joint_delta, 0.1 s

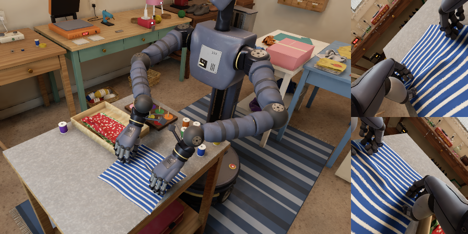R joints 79 -1 -89 54 51 -58 51, 681 87 795, 1 0 -100, 97 25 1, 25, tips 15 30 124, 21 67 125, 4 71 125, -12 67 122, -27 69 109. L joints 76 46 -83 77 65 -49 28, 682 266 795, 1 0 -100, -98 19 -2, 25, tips 15 -30 124, 21 -69 125, 4 -70 125, -13 -67 122, -28 -69 109. Torso joints 574. Base. Camera 1101 669 1525, -61 -53 -59, -69 72 7

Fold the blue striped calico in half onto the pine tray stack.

R498501499501498501501501t500495501i500502501m500498501r500502500l500502500 L497500498499500501500486t501491498i500506499m500503499r500503500l501503500 B500500500
